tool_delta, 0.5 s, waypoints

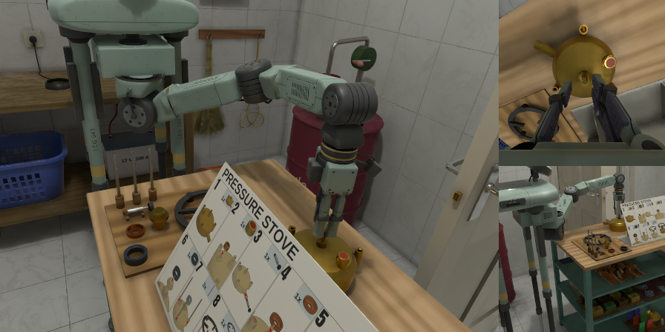R 177 425 554, 0 100 0, 8 0 -100, 35. Base. Camera 563, 4 49 87, 100 -7 0

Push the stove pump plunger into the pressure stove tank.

R408438468504496487500 B500500500
